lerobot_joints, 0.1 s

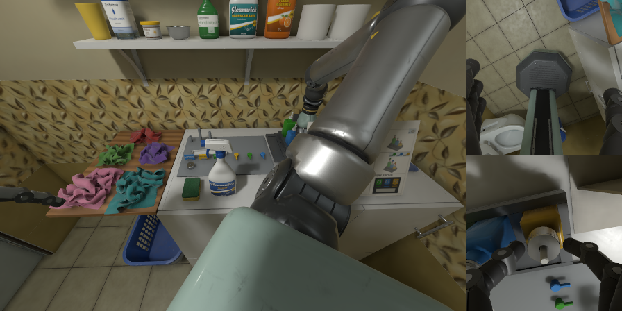R joints 20 136 -76 94 -39 40 -41, 113 -748 959, -1 2 -100, -42 91 2, 41, tips 0 -30 145, 23 99 132, 0 28 146, -23 101 130. L joints 143 10 -117 96 -69 50 -98, 485 29 1132, 0 0 -100, 0 -100 0, 126, tips 0 76 145, 23 -74 147, 0 -74 147, -23 -74 147. Torso joints 675. Base. Head -61 42. Camera 94 -76 1407, 36 -64 -68, -87 -49 0
{"right_j1.pos": 19.5, "right_j2.pos": 135.6, "right_j3.pos": -76.1, "right_j4.pos": 94.5, "right_j5.pos": -39.2, "right_j6.pos": 39.6, "right_j7.pos": -40.5, "right_grip.pos": 32, "right_thumb_x.pos": 0.0, "right_thumb_y.pos": -30.5, "right_thumb_z.pos": 144.8, "right_index_x.pos": 23.0, "right_index_y.pos": 99.1, "right_index_z.pos": 132.2, "right_middle_x.pos": 0.0, "right_middle_y.pos": 27.9, "right_middle_z.pos": 146.4, "right_ring_x.pos": -23.0, "right_ring_y.pos": 101.3, "right_ring_z.pos": 130.4, "left_j1.pos": 142.6, "left_j2.pos": 10.2, "left_j3.pos": -117.2, "left_j4.pos": 95.8, "left_j5.pos": -69.1, "left_j6.pos": 49.7, "left_j7.pos": -97.8, "left_grip.pos": 100, "left_thumb_x.pos": 0.0, "left_thumb_y.pos": 75.7, "left_thumb_z.pos": 144.9, "left_index_x.pos": 23.0, "left_index_y.pos": -74.0, "left_index_z.pos": 146.6, "left_middle_x.pos": 0.0, "left_middle_y.pos": -74.0, "left_middle_z.pos": 146.6, "left_ring_x.pos": -23.0, "left_ring_y.pos": -74.0, "left_ring_z.pos": 146.6, "t1.pos": 674.7, "forward.pos": 0.0, "left.pos": 0.0, "turn_left.pos": 0.0, "pan.pos": -60.5, "tilt.pos": 42.4}

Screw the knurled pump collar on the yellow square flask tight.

{"right_j1.pos": 19.7, "right_j2.pos": 135.6, "right_j3.pos": -76.3, "right_j4.pos": 94.3, "right_j5.pos": -39.1, "right_j6.pos": 40.2, "right_j7.pos": -40.8, "right_grip.pos": 32, "right_thumb_x.pos": 0.0, "right_thumb_y.pos": -30.9, "right_thumb_z.pos": 144.7, "right_index_x.pos": 23.0, "right_index_y.pos": 103.3, "right_index_z.pos": 128.1, "right_middle_x.pos": 0.0, "right_middle_y.pos": 27.3, "right_middle_z.pos": 146.3, "right_ring_x.pos": -23.0, "right_ring_y.pos": 102.6, "right_ring_z.pos": 129.6, "left_j1.pos": 142.6, "left_j2.pos": 10.2, "left_j3.pos": -117.2, "left_j4.pos": 95.8, "left_j5.pos": -69.1, "left_j6.pos": 49.7, "left_j7.pos": -97.8, "left_grip.pos": 100, "left_thumb_x.pos": 0.0, "left_thumb_y.pos": 75.7, "left_thumb_z.pos": 144.9, "left_index_x.pos": 23.0, "left_index_y.pos": -74.0, "left_index_z.pos": 146.6, "left_middle_x.pos": 0.0, "left_middle_y.pos": -74.0, "left_middle_z.pos": 146.6, "left_ring_x.pos": -23.0, "left_ring_y.pos": -74.0, "left_ring_z.pos": 146.6, "t1.pos": 674.7, "forward.pos": 0.0, "left.pos": 0.0, "turn_left.pos": 0.0, "pan.pos": -60.5, "tilt.pos": 42.4}
